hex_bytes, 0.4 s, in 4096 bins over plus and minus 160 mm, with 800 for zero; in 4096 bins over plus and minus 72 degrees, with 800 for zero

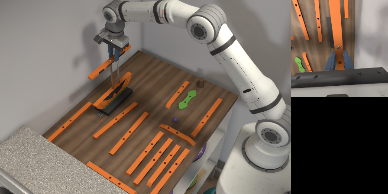R -128 919 1092, -8 99 6, -81 -10 57, 19. Base. Camera 1168, 0 73 68, 100 0 0

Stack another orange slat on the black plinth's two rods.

7F58198A589A92781AEB0800800800
